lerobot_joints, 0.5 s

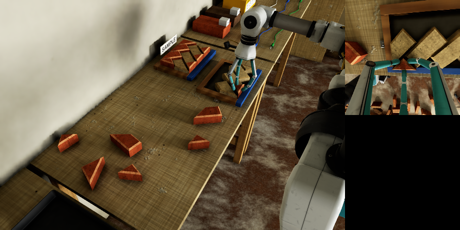R joints 88 91 -77 96 -84 92 -59, 443 -497 51, -1 11 -99, -44 -89 -9, 29, tips 0 -16 200, 17 13 201, -18 17 201. Torso joints 233. Base. Camera 110 427 774, 43 -59 -69, -81 -59 0
{"j1.pos": 88.1, "j2.pos": 90.8, "j3.pos": -76.9, "j4.pos": 95.8, "j5.pos": -83.8, "j6.pos": 92.1, "j7.pos": -58.7, "grip.pos": 16, "thumb_x.pos": 0.0, "thumb_y.pos": -16.0, "thumb_z.pos": 199.6, "index_x.pos": 17.3, "index_y.pos": 13.3, "index_z.pos": 200.5, "middle_x.pos": -17.8, "middle_y.pos": 16.7, "middle_z.pos": 201.4, "t1.pos": 232.9, "forward.pos": 0.0, "left.pos": 0.0, "turn_left.pos": 0.0}

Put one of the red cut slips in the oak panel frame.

{"j1.pos": 88.1, "j2.pos": 90.7, "j3.pos": -76.9, "j4.pos": 95.6, "j5.pos": -83.8, "j6.pos": 92.2, "j7.pos": -58.9, "grip.pos": 20, "thumb_x.pos": 0.0, "thumb_y.pos": -19.1, "thumb_z.pos": 199.8, "index_x.pos": 20.1, "index_y.pos": 15.3, "index_z.pos": 200.6, "middle_x.pos": -20.4, "middle_y.pos": 18.5, "middle_z.pos": 201.9, "t1.pos": 232.7, "forward.pos": 0.0, "left.pos": -0.2, "turn_left.pos": 0.0}
